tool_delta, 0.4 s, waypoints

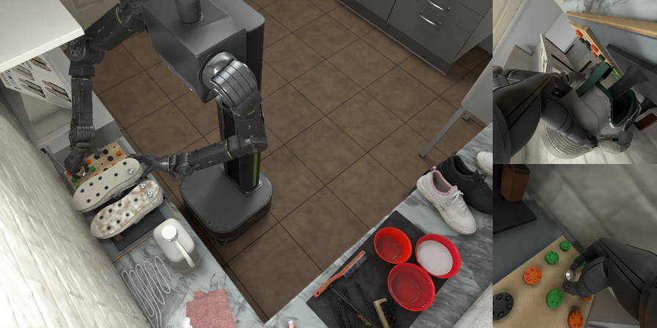R -654 1237 648, 0 100 0, -66 0 -75, 12, tips 13 22 104, 13 57 105, 5 36 62, -8 34 55, -18 33 50. L -426 1146 609, -78 -7 -62, 62 0 -78, 66, tips 13 7 104, 18 -70 106, 4 -74 106, -10 -75 103, -23 -71 92. Base. Camera 1271, 0 87 49, 100 0 0

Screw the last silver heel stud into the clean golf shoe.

R500500500500500500493t500504500i500493500m500500500r500500500l500500499 L500500500500500500485t497467502i500520497m501515497r501505500l500503501 B500500500
